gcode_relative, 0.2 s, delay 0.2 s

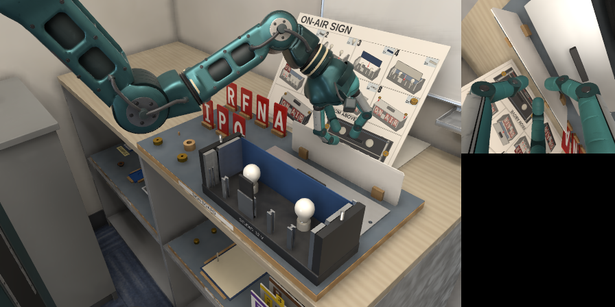R 610 -56 145, 29 -3 -96, -72 66 -24, 29, tips 0 -25 152, 17 10 151, -21 12 152. Base. Camera 200 -598 555, 25 78 -57, 94 -35 -6

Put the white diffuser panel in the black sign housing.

G91 G1 X9.0 Y1.9 Z-4.9 A0.4 B6.4 C0.0 S32.2
